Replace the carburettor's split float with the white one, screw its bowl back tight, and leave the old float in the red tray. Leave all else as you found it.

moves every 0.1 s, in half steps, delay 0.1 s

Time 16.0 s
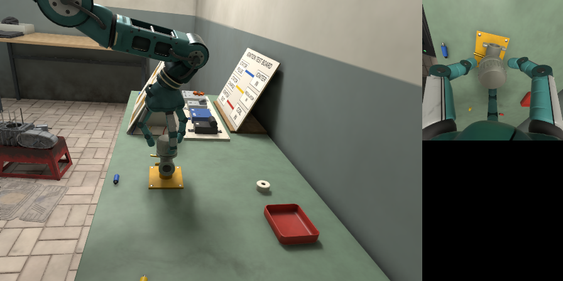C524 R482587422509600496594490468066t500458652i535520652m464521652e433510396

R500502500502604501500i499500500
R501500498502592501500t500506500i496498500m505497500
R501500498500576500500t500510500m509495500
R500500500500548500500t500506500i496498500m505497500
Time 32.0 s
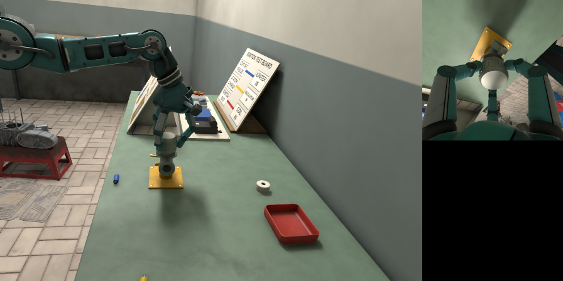C524 R482586421491600498402491480048t500469652i529517652m472516652e410528390

R499444506
R486450533500498500500i483488493m516490494
R474474563500496500500i483488493m516490494
R467506583500496500500i483488493m516490494
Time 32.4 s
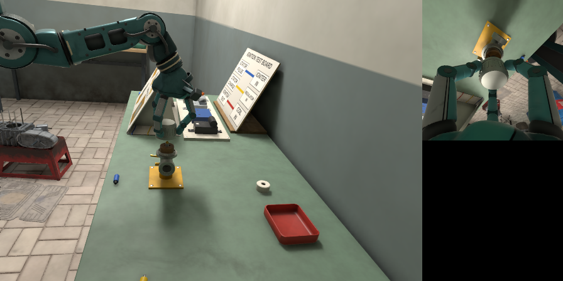C524 R479577428491600499403491479048t500469652i529517652m472516652e410528393

R465532588499496502500i483488492m516490493
R467550580499496502500i483488492m516490493
R474556568500496500500i483489493m516490493
R479562550i483488493m517489493
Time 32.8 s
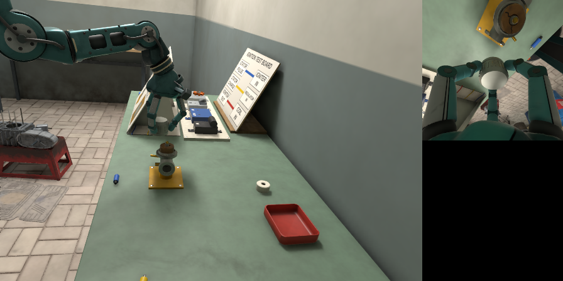C524 R472586446490600497403490476048t500469652i529516652m471516652e409525401

R484568532i483488493m517489493
R492570518i482488492m517489493
R497568510t500511496i487491495m513492495
R500558504t500504499i495497499m505497499
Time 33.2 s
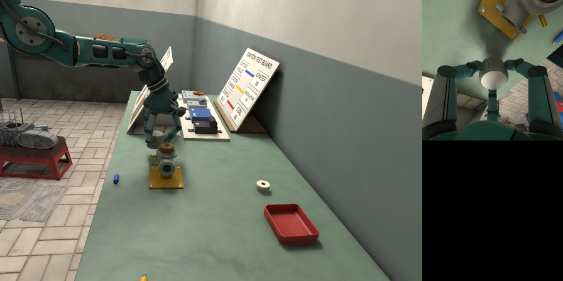C524 R470600450490599497403490476048t500469652i529516652m471516652e410523405

R500548500t500499500i501500500m499500500
R501528498501498498500
Rt500498500i501501500m499501500
Rt500497500i501501500m498501500
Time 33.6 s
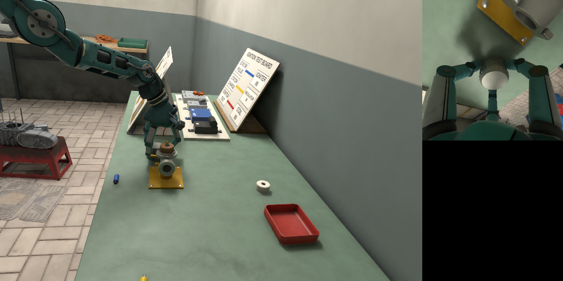C524 R470608451491600498404491475052t500467652i531518652m470518652e414520408

Rt500493500i505503500m495503500
R500500500m495503500
Ri503502500m497502500
R500490500t500498500
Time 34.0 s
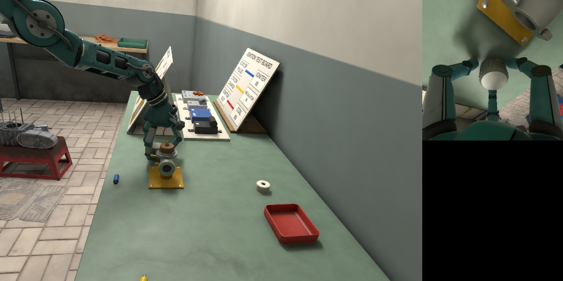C524 R470608451491600498404491475063t500461652i535520652m465520652e414520408

R500466500
R499440497m501500500
R502420492500502500500
R507412479501504498500
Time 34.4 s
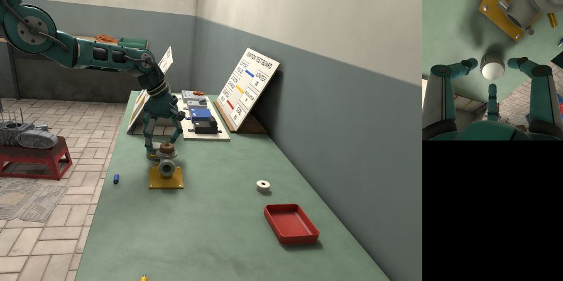C524 R470596450492600498403491476064t500460652i535520652m465520652e409524404

R516416459499506497500t500504499i495497499m505497499
R523432439500510496500t500501500i499499500m501500500
R530450425500514496500t500504500i496498500m503498500
R534464416500514496500i497498500m503498500
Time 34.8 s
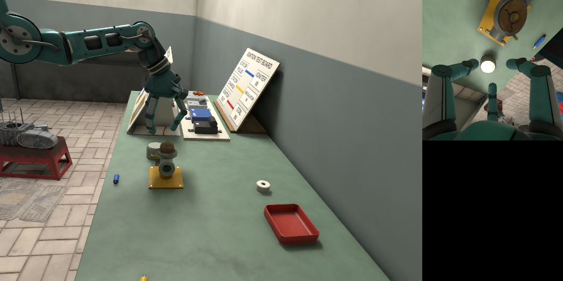C524 R475581438495600500402495483059t500462652i533519652m467519652e407528397

R535472412499514493500t500500501i499500500m500500501
R530490423499512493500t500504500i496498500m503498500
R521522450500508496500t500501500i498499500m501499500
R511548476501504498500t500506498i493496498m507496498
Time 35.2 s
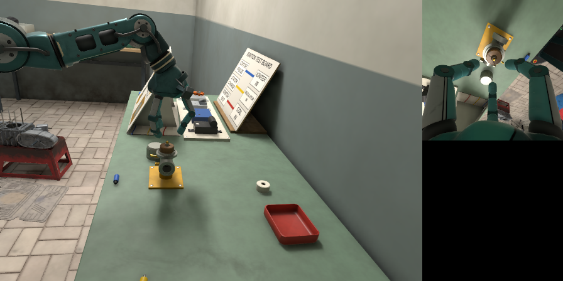C524 R481579423499600500400500491053t500465653i530517652m470518652e406530391

R504552493t500503500i498499500m503499500
R500538500498502499500t500508501i494497501m506496501
R500520500t500510501i493496501m508496501
Rt500502499i497498499m503498499
